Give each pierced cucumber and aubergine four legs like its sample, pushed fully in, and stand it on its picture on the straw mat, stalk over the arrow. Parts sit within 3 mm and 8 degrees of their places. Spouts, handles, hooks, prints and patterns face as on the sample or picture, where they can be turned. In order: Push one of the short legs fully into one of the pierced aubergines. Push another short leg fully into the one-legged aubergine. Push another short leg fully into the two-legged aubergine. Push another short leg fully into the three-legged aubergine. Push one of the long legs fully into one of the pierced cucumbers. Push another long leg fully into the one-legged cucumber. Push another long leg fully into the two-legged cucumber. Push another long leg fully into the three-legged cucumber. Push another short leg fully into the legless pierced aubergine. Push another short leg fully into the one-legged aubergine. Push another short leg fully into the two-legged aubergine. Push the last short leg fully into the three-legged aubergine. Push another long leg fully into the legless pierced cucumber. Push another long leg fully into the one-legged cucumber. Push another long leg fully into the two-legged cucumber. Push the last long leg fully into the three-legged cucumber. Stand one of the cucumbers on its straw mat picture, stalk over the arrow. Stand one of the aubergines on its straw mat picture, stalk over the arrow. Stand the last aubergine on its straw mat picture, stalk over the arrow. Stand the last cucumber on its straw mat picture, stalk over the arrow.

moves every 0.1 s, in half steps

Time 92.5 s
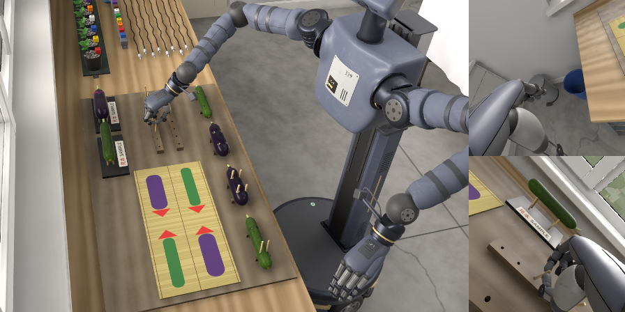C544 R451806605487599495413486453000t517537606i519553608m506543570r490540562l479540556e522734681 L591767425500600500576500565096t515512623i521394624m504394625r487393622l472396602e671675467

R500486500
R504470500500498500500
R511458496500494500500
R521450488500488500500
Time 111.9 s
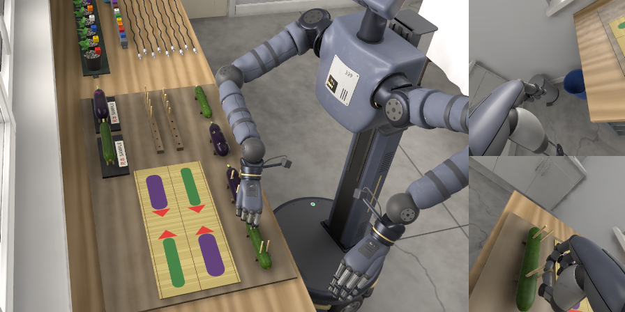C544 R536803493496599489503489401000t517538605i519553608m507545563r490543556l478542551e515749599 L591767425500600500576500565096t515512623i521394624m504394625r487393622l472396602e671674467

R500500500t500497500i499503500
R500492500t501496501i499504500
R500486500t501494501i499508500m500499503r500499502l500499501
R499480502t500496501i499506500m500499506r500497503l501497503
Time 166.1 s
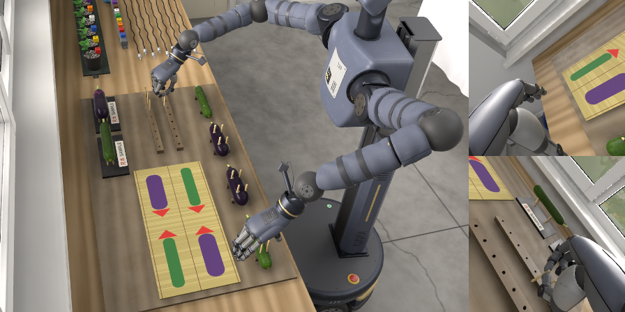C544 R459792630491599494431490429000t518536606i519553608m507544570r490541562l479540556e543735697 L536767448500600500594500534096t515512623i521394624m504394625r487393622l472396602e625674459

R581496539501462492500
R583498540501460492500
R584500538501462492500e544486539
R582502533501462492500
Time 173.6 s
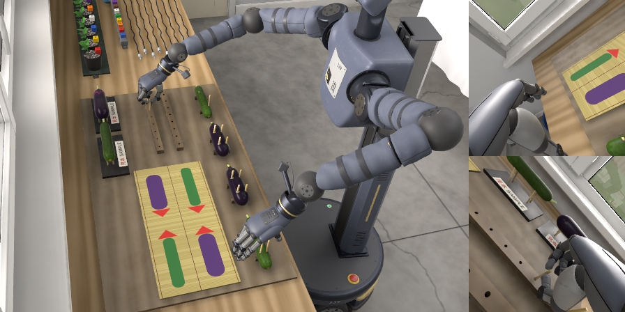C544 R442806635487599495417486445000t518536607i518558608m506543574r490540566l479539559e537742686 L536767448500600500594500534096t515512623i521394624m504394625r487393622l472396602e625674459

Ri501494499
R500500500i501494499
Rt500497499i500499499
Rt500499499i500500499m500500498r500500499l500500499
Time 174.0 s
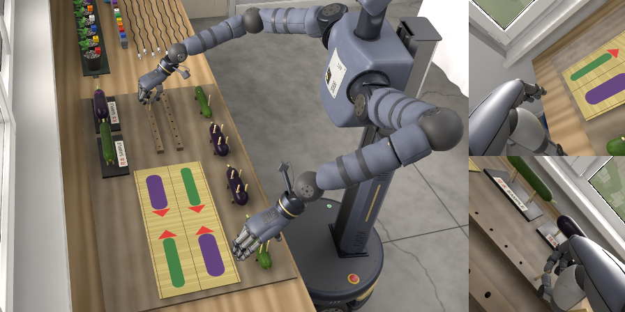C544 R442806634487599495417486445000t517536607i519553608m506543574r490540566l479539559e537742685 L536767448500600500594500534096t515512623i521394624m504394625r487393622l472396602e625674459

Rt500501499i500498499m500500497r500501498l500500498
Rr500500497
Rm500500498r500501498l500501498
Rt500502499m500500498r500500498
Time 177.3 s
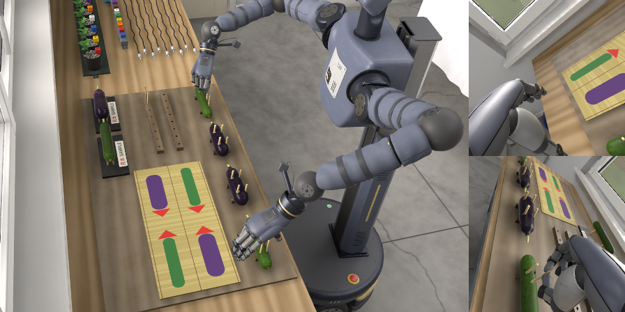C544 R495795643499600492480492402000t517536606i519553608m507543570r490540562l479540556e563733712 L536767448500600500594500534096t515512623i521394624m504394625r487393622l472396602e625674459

R494498475492500507500
R495500476493500506500
R497504481494500504500
R498506490
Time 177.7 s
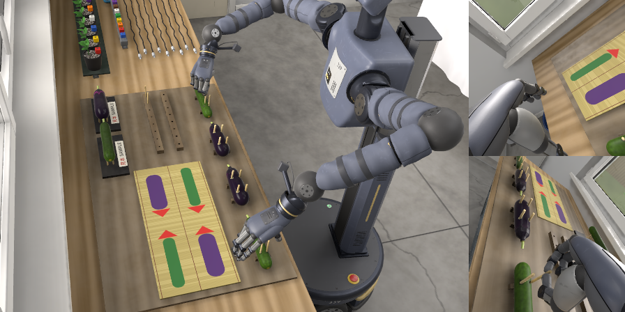C544 R494795638495599487480487403000t517536606i519553608m507543570r490540562l478540556e562734712 L536767448500600500594500534096t515512623i521394624m504394625r487393622l472396602e625674459

R499508497
R500510500
R500512500
R500510500
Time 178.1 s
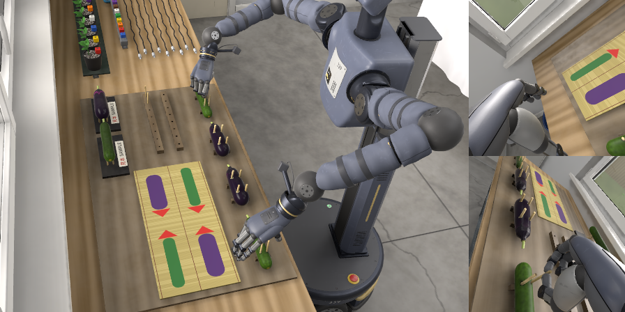C544 R494797638494599487480486403000t517536606i519553608m507543570r490540562l478540556e562735711 L536767448500600500594500534096t515512623i521394624m504394625r487393622l472396602e625674459

R499506502
R499504502
hold
hold
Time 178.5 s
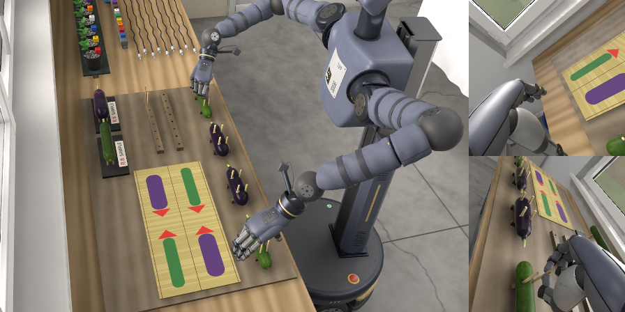C544 R494798638494599487480486403000t517536606i519553608m507543570r490540562l478540556e562735711 L536767448500600500594500534096t515512623i521394624m504394625r487393622l472396602e625674459

hold
Rt501507498i501493496
Rt502514493i503486491m500501499r499501499l500500499
R500504500t504521487i505481484m500500497r500501498l500501498
R500508500t504522485i505480483m500500497r500500497
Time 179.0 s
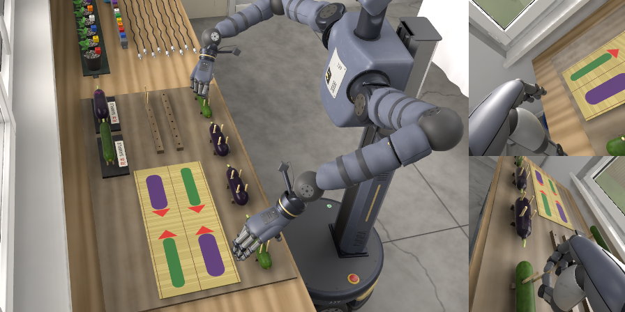C544 R494799638494599487480486403000t517537606i519552608m507544569r490541561l478540555e562735711 L536767448500600500594500534096t515512623i521394624m504394625r487393622l472396602e625674459

R500510500t504523485m500500497r500501497l501501498
R500512500i505479483m500500497l500501498
R500514500m500500497r500501497l500501498
R500514500m500501498l500500498
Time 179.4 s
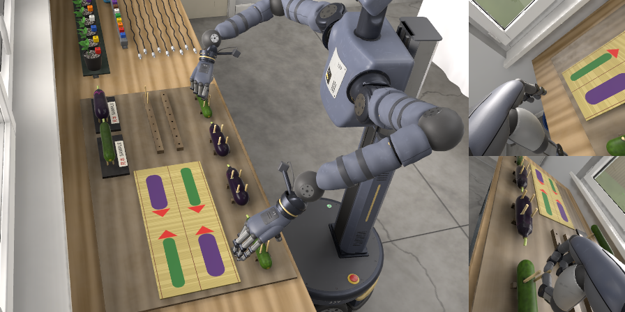C544 R494800638494599487480486403000t517537606i519552608m507544565r490542558l478542553e562736711 L536767448500600500594500534096t515512623i521394624m504394625r487393622l472396602e625674459

R500516500
R500518500
R499522502
R499520502m500501499r499501499l500500499
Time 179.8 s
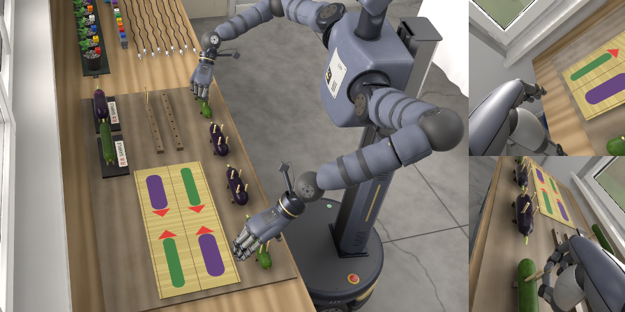C544 R493802638494599487480486403000t517537606i519552608m507545564r490542556l478542552e561737710 L536767448500600500594500534096t515512623i521394624m504394625r487393622l472396602e625674459

R501520503
R503522503
hold
hold
R501518503t501512494i502488493
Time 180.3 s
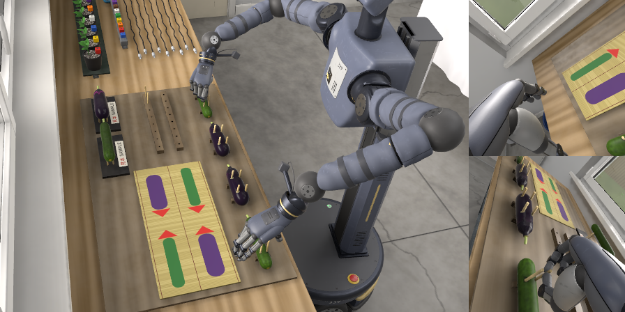C544 R493802638494599486480485403000t518537606i519552608m507546563r490543556l478542551e561737710 L536767448500600500594500534096t515512623i521394624m504394625r487393622l472396602e625674459

R502516501t500500501i500499500
R502510501t500498500i500501500
R500500500500500500500t500497500i499503500
R500490500499500502500t501495501i500504500
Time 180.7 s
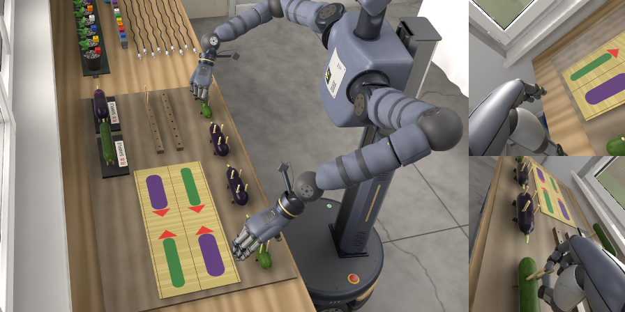C544 R493803638494599487480486403000t517536606i519553608m507546563r490543556l478542551e561737710 L535767448500600500594500534096t515512623i521394624m504394625r487393622l472396602e625674459

R500486500t501494501i499509500m500499503r500499502l500499501
R500482500t500497500i499507500m500499506r500498506l501497503
R496478500500502500500t500501500r500499504l500499504
R483474503500508500500t500502500m500500506r501497504l501499503
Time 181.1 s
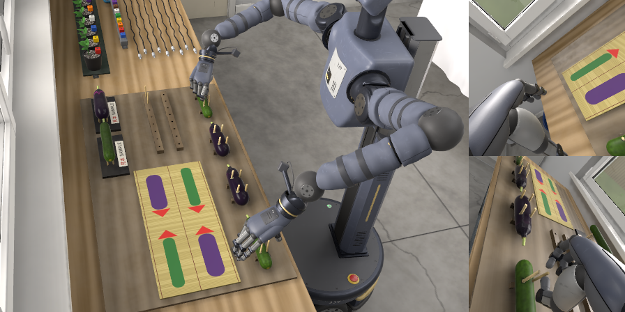C544 R493799638494599487479486403007t518531606i518562608m507544568r490541560l478539553e562736711 L536767448500600500594500534096t515512623i521394624m504394625r487393622l472396602e625674459

R465476504500516500500m499499505r500499505l501500505
R442486507500524500500m499499505e477496487
R426496508500532500500m500500502r500501503l500500504e471500482
R415500512500536500500m500500502r500500502l500500502e469506477
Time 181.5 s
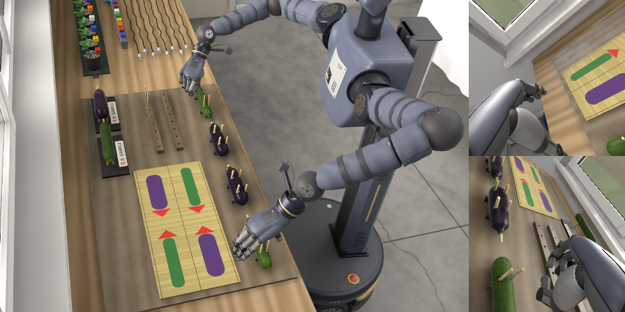C544 R481796640492599488463486408005t518532606i518562608m506543573r490540565l479539558e558735709 L536767448500600500594500534096t515512623i521394624m504394625r487393622l472396602e625674459

R414504511498536499500r500500501e464506473
R412502511498536499500
R412504511500538500500
R412504511502538501500
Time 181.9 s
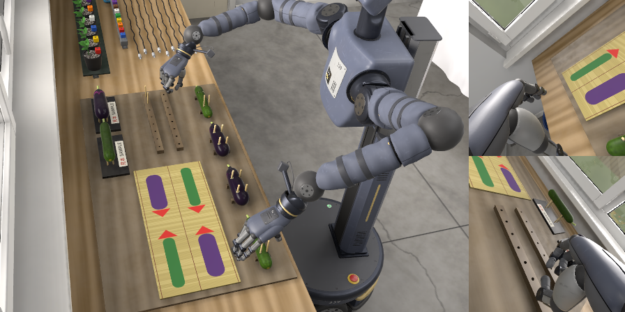C544 R462796642490599489439485422005t518532606i518562608m506543574r490540566l479539559e549737702 L536767448500600500594500534096t515512623i521394624m504394625r487393622l472396602e625674459

R414504511502536501500
R418506511500534500500
R425510510499532502500
R444520508501524503500
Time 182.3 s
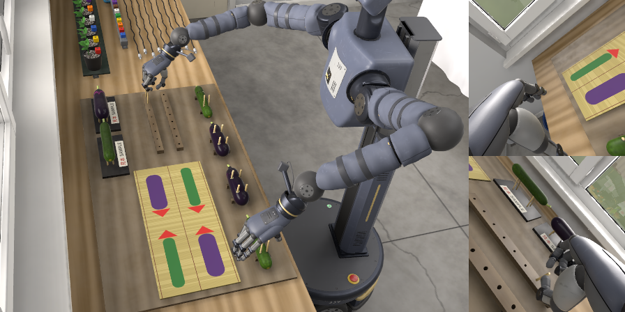C544 R444798644488599492421486440005t518532606i518562608m506543574r490540566l479539559e540738692 L536767448500600500594500534096t515512623i521394624m504394625r487393622l472396602e625674459

R463528503502514501500
R482532501502508501500
R494530499
R499524502
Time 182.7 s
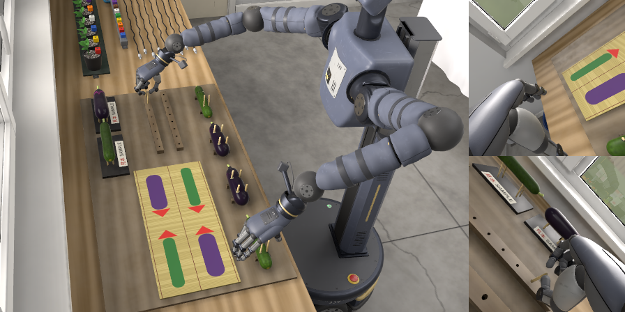C544 R439804645487599494417486446005t518532606i518562608m506543574r490540566l479539559e537741687 L536767448500600500594500534096t515512623i521394624m504394625r487393622l472396602e625674459

R502516501
R500508500
R500502500e497492501
Re497494501
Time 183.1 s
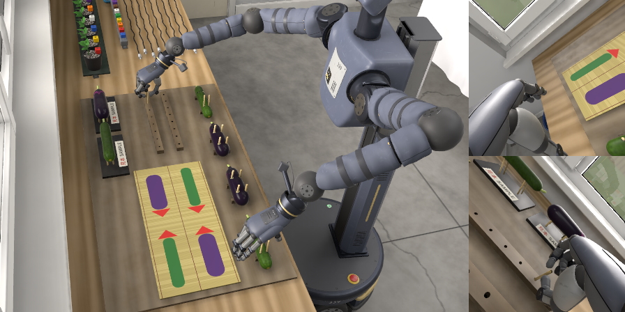C544 R439806645487599494417486446005t518532606i518562608m506543574r490540566l479539559e537742686 L536767448500600500594500534096t515512623i521394624m504394625r487393622l472396602e625674459

hold
hold
Rt500504500i501496500
R499498502i501495500
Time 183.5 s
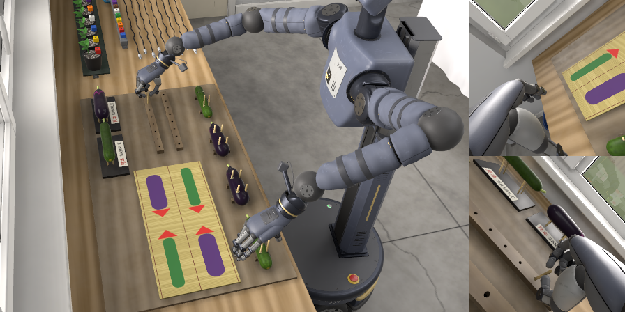C544 R439806645487599494417486446004t518533606i518561608m506543574r490540566l479539559e537742686 L536767448500600500594500534096t515512623i521394624m504394625r487393622l472396602e625674459

Rt500504500i501495500
Ri500495500
Ri500495500
Rt500501500i500495500
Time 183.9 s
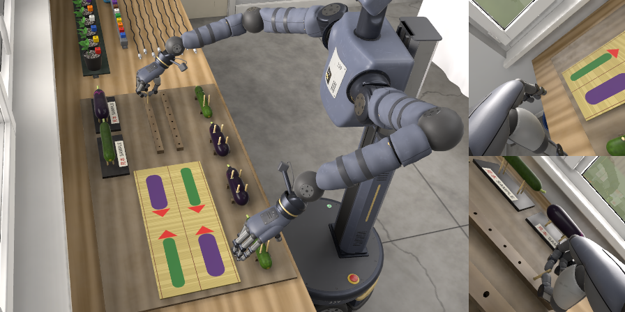C544 R439806645487599494417486446000t518537607i519555608m506543574r490540566l479539559e537741686 L536767448500600500594500534096t515512623i521394624m504394625r487393622l472396602e625674459

Rt500498499i500499499
Rt500500499i500499499m500500498r500500499l500500499
Rm500500497r500501498l500500498
Rt500502499i500498499r500500497l501500497
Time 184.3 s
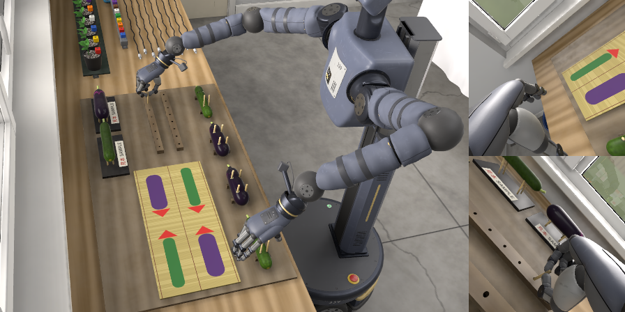C544 R439806645487599494417486446000t518536606i519554608m506543573r490540565l478539559e537741686 L536767448500600500594500534096t515512623i521394624m504394625r487393622l472396602e625674459

Rm500500498r500501498
Rm500500498r500500498
R502498501
R502492501
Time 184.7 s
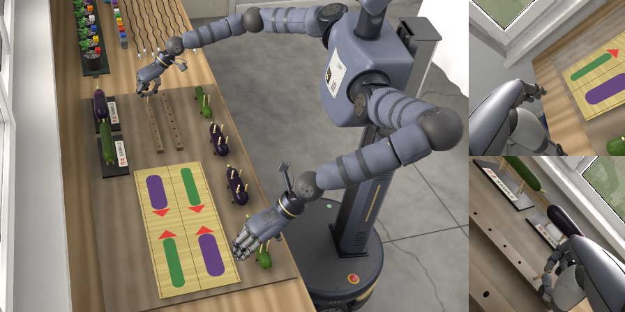C544 R439806645487599494417486446000t518536606i519553608m506543570r490540563l479539556e537741686 L536767448500600500594500534096t515512623i521394624m504394625r487393622l472396602e625674459

R500484500
R504470500500498500500
R512458503500494500500
R527448512500488500500
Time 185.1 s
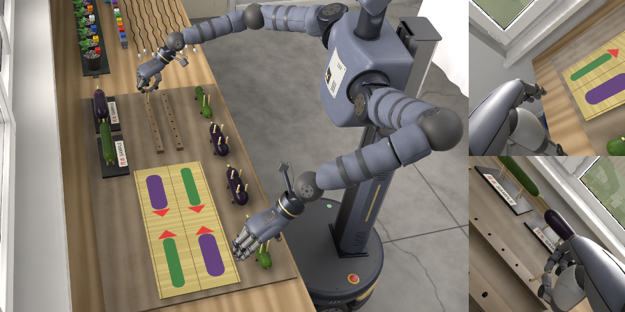C544 R440800645487599494418486444000t518536606i519553608m506543570r490540562l479539556e538739689 L536767448500600500594500534096t515512623i521394624m504394625r487393622l472396602e625674459

R545448518500480500500
R564462529502472501500
R577480535502466501500e551486556
R585492541502462501500
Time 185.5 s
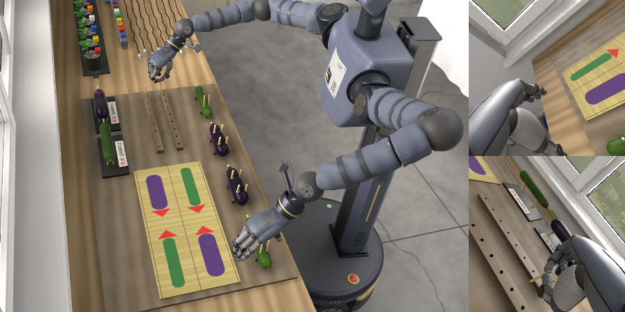C544 R453792651487599493431486429000t518536606i519553608m506543570r490540562l479539556e547735701 L536767448500600500594500534096t515512623i521394624m504394625r487393622l472396602e625674459

R588496542503460499500
R588498542503460499500
R588498542501462498500
R587502535500462500500
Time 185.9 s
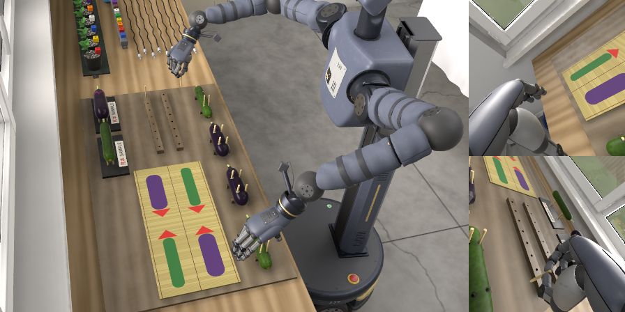C544 R472791660489599491454487412000t518536606i519553608m506543570r490540562l479539556e560733711 L536767448500600500594500534096t515512623i521394624m504394625r487393622l472396602e625674459

R582504526500464500500
R575510510501470498500
R563512496501474498500
R546512490501482498500
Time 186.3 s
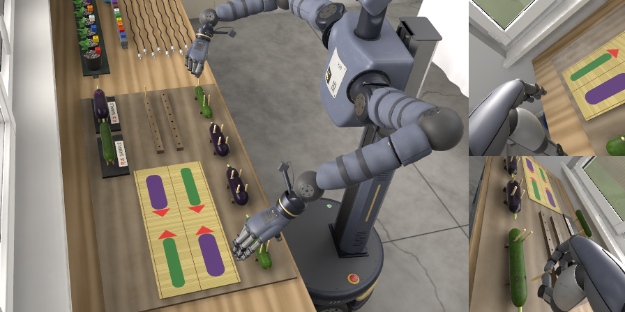C544 R487792663491599490473488404000t518536606i519553608m506543570r490540562l479539556e568731716 L536767448500600500594500534096t515512623i521394624m504394625r487393622l472396602e625674459

R528508491500488500500
R514504493500494500500
hold
hold
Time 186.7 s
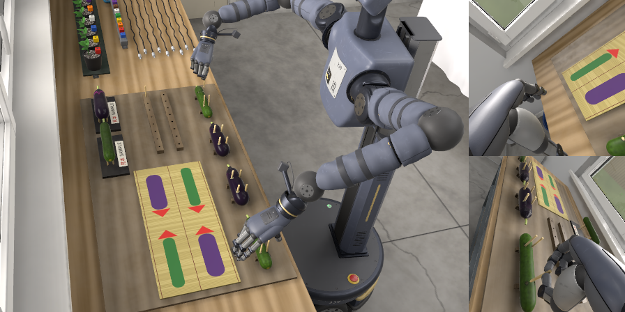C544 R492793661491599489481488403000t518536606i519553608m506543570r490540562l479539556e570730716 L536767448500600500594500534096t515512623i521394624m504394625r487393622l472396602e625674459

hold
R496504498500500496500e493498497
R495510498501500494500e485500493
R493514497501500494500
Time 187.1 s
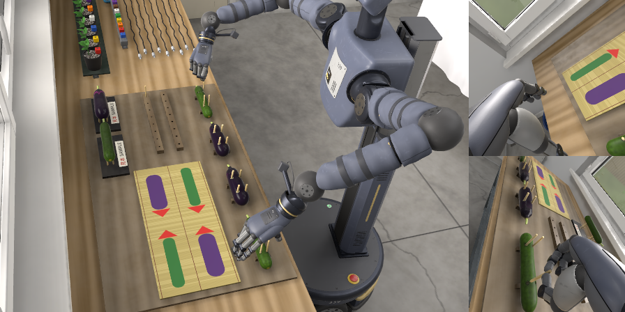C544 R492795661495599490480489403000t518536606i519553608m506543570r490540562l479539556e568730716 L536767448500600500594500534096t515512623i521394624m504394625r487393622l472396602e625674459

R495516498
R497514501
R500512500
R500510500
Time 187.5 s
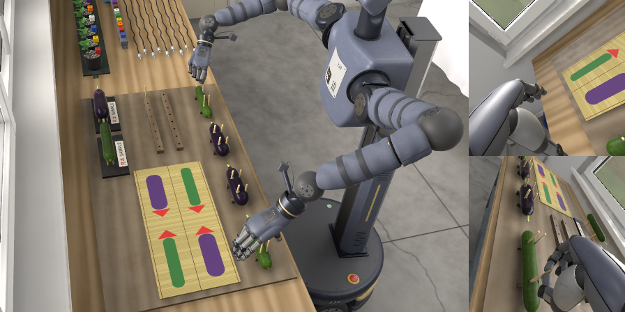C544 R491798661496599490480489403000t518536606i519553608m506543570r490540562l479539556e566732714 L536767448500600500594500534096t515512623i521394624m504394625r487393622l472396602e625674459

R500508500
hold
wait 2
Rt501507497i501494497
R500502500t502515492i503487492m500500499r500501499l500501499
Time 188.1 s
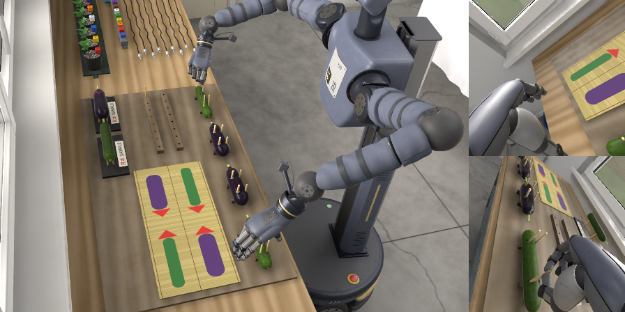C544 R491798661496599490480489403000t518537606i519553607m506543570r490540562l479539556e566732714 L536767448500600500594500534096t515512623i521394624m504394625r487393622l472396602e625674459

R500504500t503521487i504481486m500500497r500501498l500501498
R500508500t504522486i505480485r500500497
R499510502t504522485m500500497r500500497l500501498
R501514503i505480484m500500497l500501498
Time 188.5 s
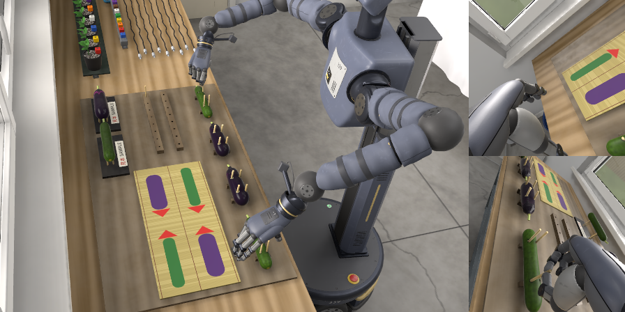C544 R491799661495599490480489403000t518538606i519553608m506543567r490541560l479540554e566733714 L536767448500600500594500534096t515512623i521394624m504394625r487393622l472396602e625674459

R502514501m500500497r500501497l500501498
R500514500m500501498l500501498
R500516500
R500520500501500498500m500501499r499501499
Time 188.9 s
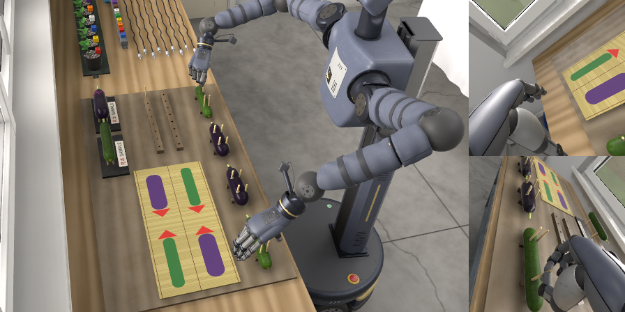C544 R491801661495599490480489403000t518538606i519553608m506544564r490542557l478542552e566733714 L536767448500600500594500534096t515512623i521394624m504394625r487393622l472396602e625674459

R501522503
R499520502
R501522503
hold
